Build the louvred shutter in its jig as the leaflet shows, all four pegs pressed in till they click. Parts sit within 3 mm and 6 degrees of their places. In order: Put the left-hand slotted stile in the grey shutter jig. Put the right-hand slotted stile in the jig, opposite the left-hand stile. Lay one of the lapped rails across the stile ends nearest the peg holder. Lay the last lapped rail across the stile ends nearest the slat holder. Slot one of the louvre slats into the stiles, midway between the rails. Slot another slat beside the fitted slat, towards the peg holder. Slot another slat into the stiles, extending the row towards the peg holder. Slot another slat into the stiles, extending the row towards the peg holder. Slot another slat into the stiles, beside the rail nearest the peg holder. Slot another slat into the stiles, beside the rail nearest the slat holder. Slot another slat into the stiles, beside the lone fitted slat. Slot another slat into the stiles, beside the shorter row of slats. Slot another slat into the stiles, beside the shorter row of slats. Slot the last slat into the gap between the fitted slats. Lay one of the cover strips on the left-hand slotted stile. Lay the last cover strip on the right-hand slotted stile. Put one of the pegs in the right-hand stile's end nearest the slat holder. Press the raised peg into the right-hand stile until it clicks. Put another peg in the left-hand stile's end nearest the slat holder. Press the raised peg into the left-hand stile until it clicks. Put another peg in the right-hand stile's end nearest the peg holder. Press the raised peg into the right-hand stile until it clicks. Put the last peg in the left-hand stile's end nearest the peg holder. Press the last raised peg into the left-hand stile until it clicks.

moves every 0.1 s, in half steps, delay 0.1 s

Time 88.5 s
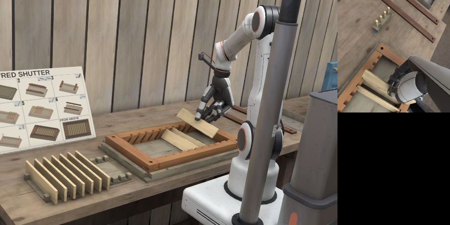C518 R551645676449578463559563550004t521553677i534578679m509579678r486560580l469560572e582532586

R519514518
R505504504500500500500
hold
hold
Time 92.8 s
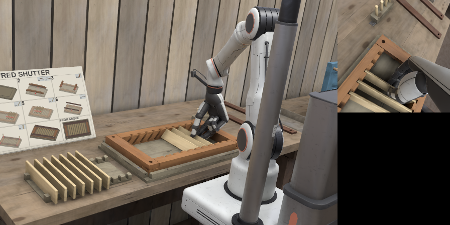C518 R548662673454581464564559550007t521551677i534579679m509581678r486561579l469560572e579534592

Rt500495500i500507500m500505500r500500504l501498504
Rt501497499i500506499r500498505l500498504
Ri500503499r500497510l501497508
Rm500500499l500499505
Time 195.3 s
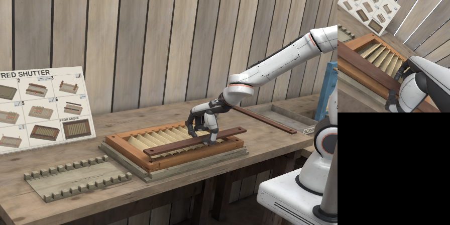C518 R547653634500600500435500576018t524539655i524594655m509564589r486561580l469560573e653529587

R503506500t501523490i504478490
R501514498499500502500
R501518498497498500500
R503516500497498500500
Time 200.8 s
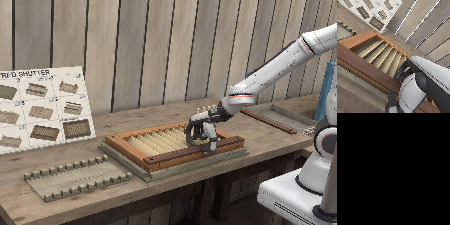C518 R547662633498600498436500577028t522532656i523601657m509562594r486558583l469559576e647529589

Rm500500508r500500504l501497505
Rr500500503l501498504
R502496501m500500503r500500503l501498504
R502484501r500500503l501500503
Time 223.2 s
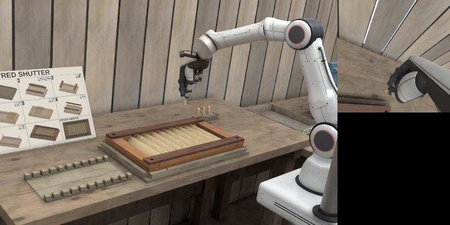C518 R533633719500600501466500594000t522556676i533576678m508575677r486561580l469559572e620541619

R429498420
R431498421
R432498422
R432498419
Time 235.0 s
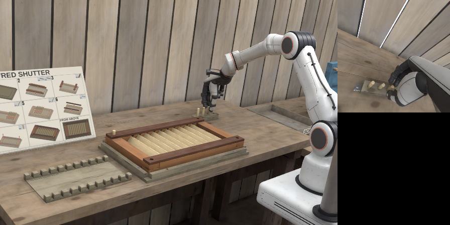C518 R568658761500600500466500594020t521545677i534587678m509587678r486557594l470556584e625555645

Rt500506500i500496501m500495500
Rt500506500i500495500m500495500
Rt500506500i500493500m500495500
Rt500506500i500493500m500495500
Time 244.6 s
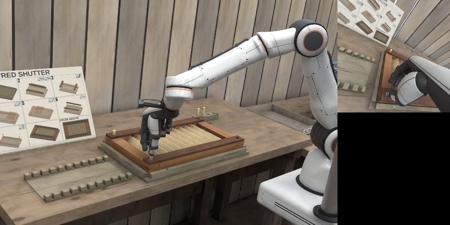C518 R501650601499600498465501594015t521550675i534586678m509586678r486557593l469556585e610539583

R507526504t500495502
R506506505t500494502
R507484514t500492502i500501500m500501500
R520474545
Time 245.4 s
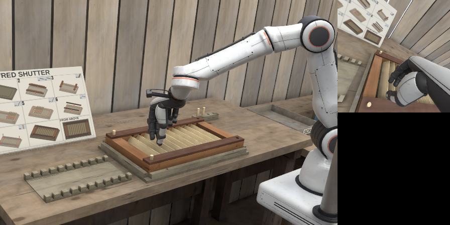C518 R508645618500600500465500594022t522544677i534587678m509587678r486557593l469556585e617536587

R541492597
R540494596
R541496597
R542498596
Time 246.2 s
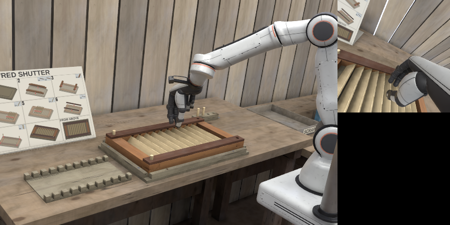C518 R525644662500600500465500594021t522545677i534587678m509587678r486557593l469556585e627533597

R540496596
R541498597
R541498597
R541498597
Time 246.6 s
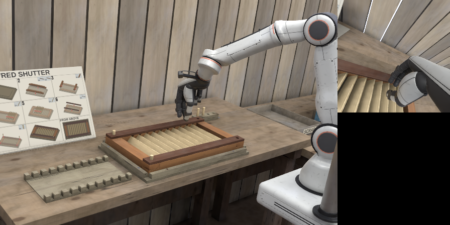C518 R534644683500600500465500594021t522545677i534587678m509587678r486557593l469556585e628533602

R541498597
R540498596
R538498595
R540498596
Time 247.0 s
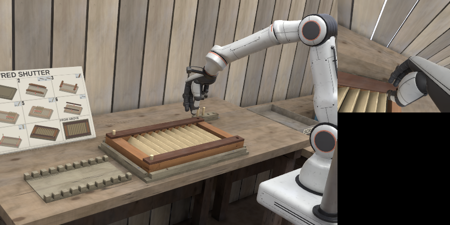C518 R543644705500600500465500594021t522545677i534587678m509587678r486557593l469556585e627535610

R540500596
R540504596500500500500
R540506596
R540510599
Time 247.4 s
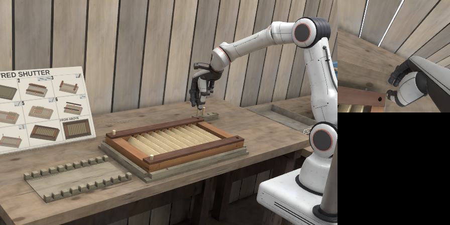C518 R551645727500600499465501594021t522545677i534587678m509587678r486557593l469556585e625539620

R538512592
R536516591
R534518586
R529516568
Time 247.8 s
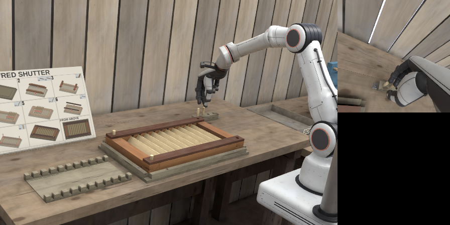C518 R559649748500600499465501594021t522545677i534587678m509587678r486557593l469556585e624546633

R520512548
R509504523
hold
hold
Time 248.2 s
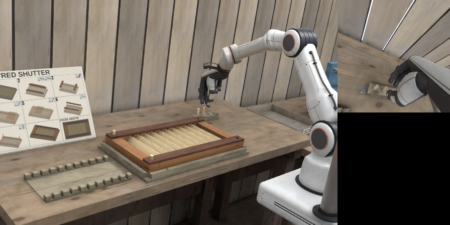C518 R563651757500600499465501594021t522545677i534587678m509587678r486557593l469556585e624552641

hold
hold
hold
R500500497
R498498496
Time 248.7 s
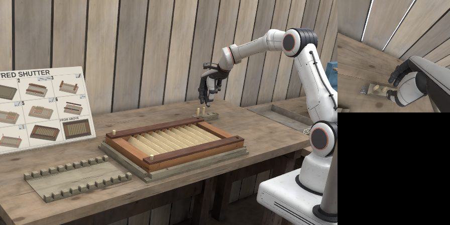C518 R563651757500600500465500594021t522545677i534587678m509587678r486557593l469556585e624552641

hold
hold
hold
R494512492
R489526488
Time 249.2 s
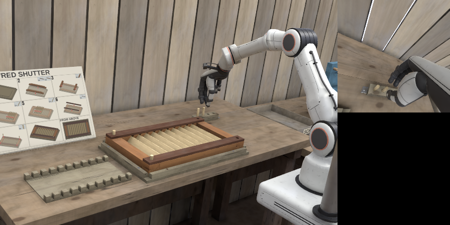C518 R563651757500600500465500594021t522545677i534587678m509587678r486557593l469556585e624552640

R491534489
R497528497
R501516498
hold
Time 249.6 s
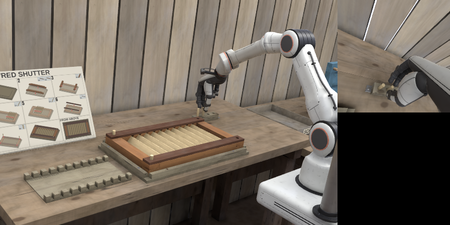C518 R560657755500600500465500594021t522545677i534587678m509587678r486557593l469556585e622553641

hold
Rt500503500i500497500m500497500
Rt500505500i500495500m500494500
Ri500495500
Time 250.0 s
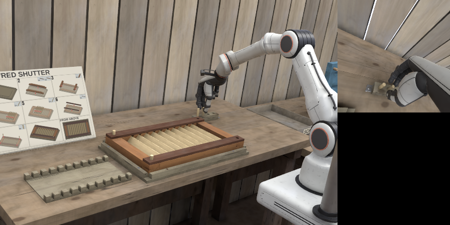C518 R561658755500600500465500594020t522546677i534587678m509587678r486557593l469556585e622553642

Rt499505500i500494500m500494500
Rt499505500i500494500m500494500
Rt500505500i500494500m500494500
Rt500505500i500494500m500494500
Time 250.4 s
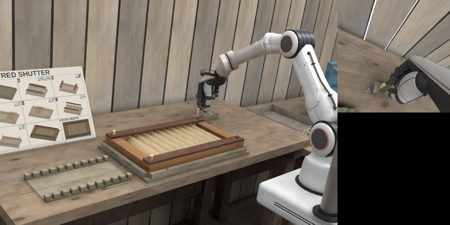C518 R561658755500600500465500594006t521552677i534579678m509579678r486557593l469556585e622553642

Rt500503499i499498499m500498499
Rt501508497i498497498m499497497r500500497l501500498
Rt501513495i498496497m499496496r500500496l501501496
Ri499494498r500500496
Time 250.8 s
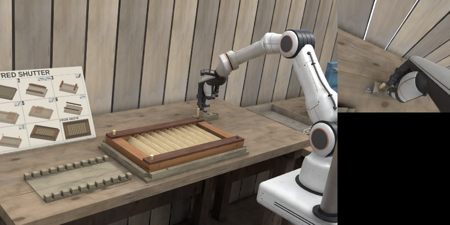C518 R561658755500600500465500594001t521554677i534577678m509576678r486557593l469556584e622553642

Ri499492497m500495498r500500496l501501496
R501494498t501506498i499493498m500498500r500500496l501501497
R501476498r500501496l501501497
R501456498i498495498m500498499r500501496l500501497
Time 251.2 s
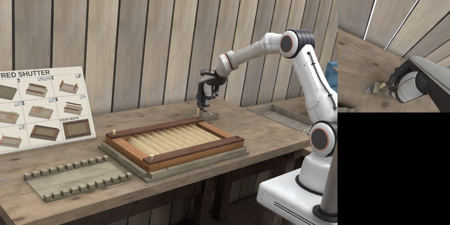C518 R561658755500600500465500594000t521557676i535577678m509574677r486557587l470557579e622553641

R502446486t501507498r500501496l500501497
R497442469
R491438445r500501496l500501497
R485440425
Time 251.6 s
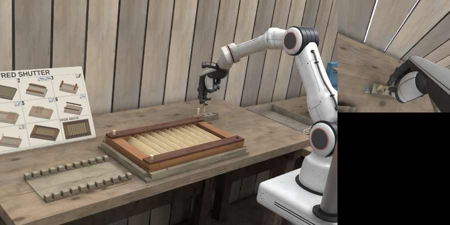C518 R560647752500600500466500594000t521556676i534578678m509574676r486558583l470559575e624549637

R478456405t501509497i498494498r499502498l500501498
R473478399t501510497i498493498m500497499r499502499
R470498399498500499500
R472506403r500501499
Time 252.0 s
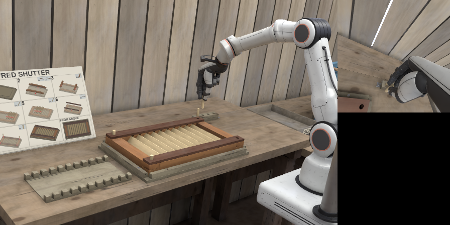C518 R556638733499600501466499594000t521556676i534578678m509574677r486560580l469560573e627539622

R478506421
R485504443t502510497
R493504471
hold
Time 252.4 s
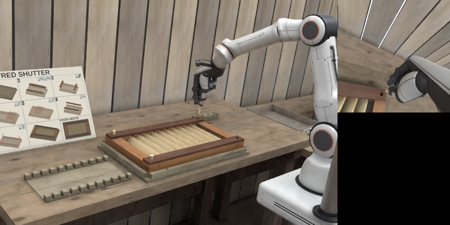C518 R551639716500600501466499594000t521557676i534578678m509574677r486561579l469560572e629536613

R501500498
Rt501507498i499494498m500498499
hold
R505502497500500503500
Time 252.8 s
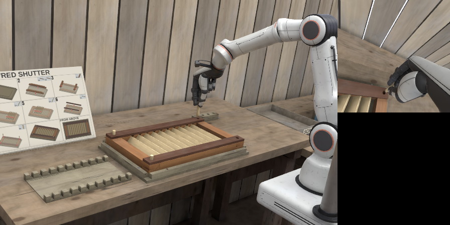C518 R550640715500600500465500594000t521556676i534578678m509574677r486561579l469560572e629536613

R507506495503500505500
R507508495505500507500
R507508495503500505500
R507512495502500504500
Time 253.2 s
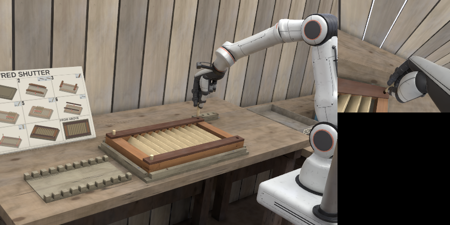C518 R550641714497600502465497594000t521556676i534578678m509574677r486561579l469560572e630535612

R504516495502500504500
R501520498
R502520501
R502522501
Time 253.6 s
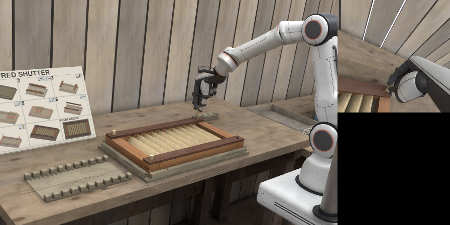C518 R551645714494600503466495594000t521556676i534578678m509574677r486561579l469560572e630535612

R502526501
R501526498
R501524498
R501514498
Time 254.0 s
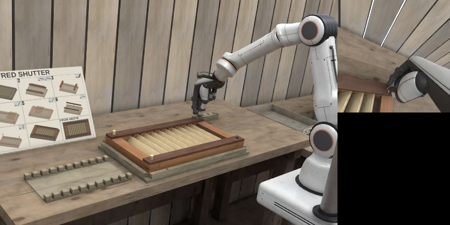C518 R551651714494600503466495594000t521556676i534578678m509574677r486561579l469560572e629536614

hold
Rt501509497i498494498m500497499
Rt501510497i498493498
hold
Rt501505498i498497498m500501499r500499502l501499502
Rt501497500i499504500m500508501r500498505l502496505
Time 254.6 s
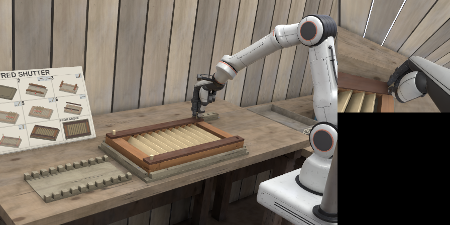C518 R551652714494600503466495594000t521557676i534577679m509573677r486561579l469560572e628536615

Rt500491500i500508499m500512501r500497511l501498507
Rt500490501i500507500m500512502r500498507l500498505
Rt500492501i500505500m500507501l500499503
Rt500497500m500502500r500500503l500500502
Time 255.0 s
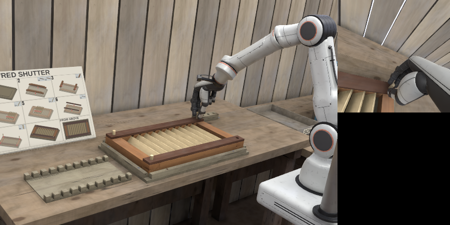C518 R551653714494600503466495594014t521549676i534584678m509585678r486557589l469557579e628537615

Rt500499500l500500502
R503494500r500500503l500500502
R501476498r500500503l501500502
R500458500l501500502
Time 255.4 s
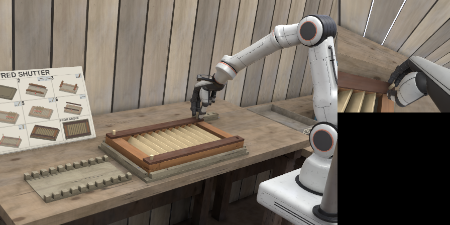C518 R551653714494600503466495594019t521546676i534587678m509586678r486557592l469556582e628536615

R495460509498500496500i500499500
R492476519495500493500t500501500l500499501
R489494525495500493500
R491506524497500495500
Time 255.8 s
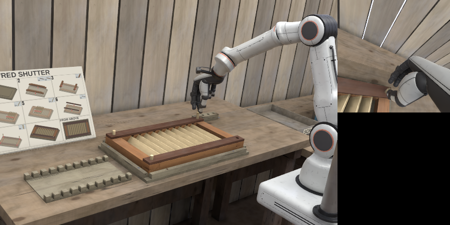C518 R550645716497600502466498594019t521546676i534586678m509586678r486557594l470556584e628536615

R496514515498500496500
R500520503
R504522498
R505530497
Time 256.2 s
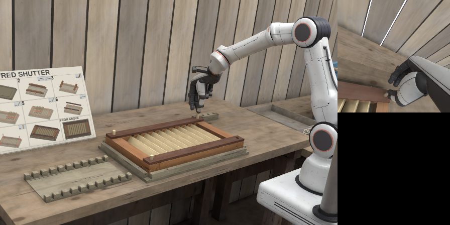C518 R548648720500600499466501594018t521547676i534586678m509586678r486557594l469555584e625539619

R505530497
R505536497
R505534497t501499501
R507528498
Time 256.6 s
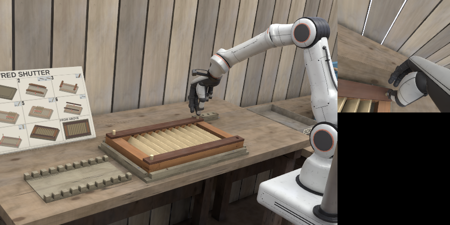C518 R549651719500600499465500594017t520548676i534586678m509587678r486557594l469555584e624539620

Rt502498502
Rt502497502
R506524500
R503506500t502496502
R502486507t502495502i500501500
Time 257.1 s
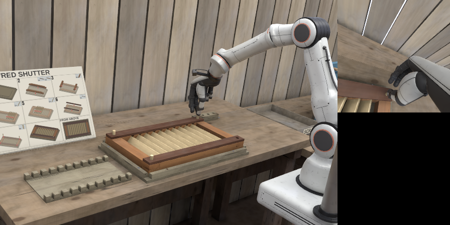C518 R549651719500600499465501594016t521549676i534586678m509587678r486557594l469555584e624539620

R509470533t502495501m500501500
R515462563t500498500
R521474580t499501499i500501500
R523492587
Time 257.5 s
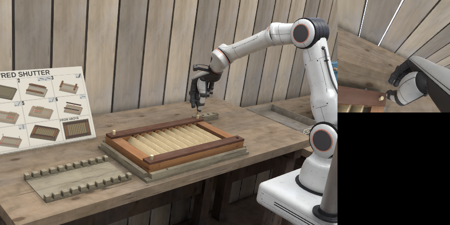C518 R550646727500600500466500594022t523544678i534586678m509587678r486557594l469555584e625540622

R523512585t499502499
R521526575
R518528557
R512522539
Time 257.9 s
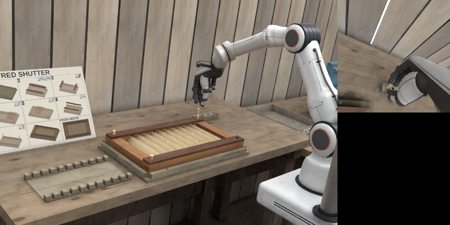C518 R555648745500600499465501594020t522546677i534587678m509587678r486557594l469555584e622547634

R507510519
hold
R501498498
hold
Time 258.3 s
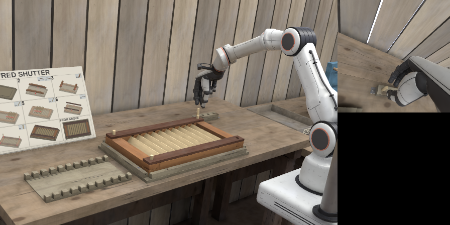C518 R556651751500600499466501594020t521546677i534587678m509587678r486557594l469555584e622550638

R500500497
R491510492
R485522490
R488530493
